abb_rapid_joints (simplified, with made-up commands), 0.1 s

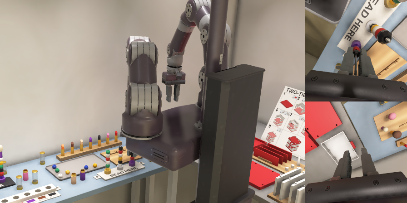R joints 24 10 42 93 0 36 0, 386 -337 241, -1 0 -100, 41 91 0, 26. L joints -41 45 38 80 2 18 -33, 355 -68 65, -1 -1 -100, 95 31 -1, 16. Torso joints 813. Base. Camera -882 1168 902, 64 -69 -33, -72 -69 5
T_ROB_R: MoveAbsJ [24.4,9.5,41.8,93.1,0.0,35.8,-0.2], v10, fine, tool0;
T_ROB_R: g_MoveTo 25.7;
T_ROB_L: MoveAbsJ [-40.7,44.7,37.6,79.8,1.7,18.0,-33.0], v10, fine, tool0;
T_ROB_L: g_MoveTo 16.5;
Set_torso [812.8];
Set_base [0.0,0.0,0.0];

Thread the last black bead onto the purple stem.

T_ROB_L: MoveAbsJ [-40.8,44.8,37.5,79.7,1.7,18.1,-32.9], v10, fine, tool0;
T_ROB_L: g_MoveTo 31.5;
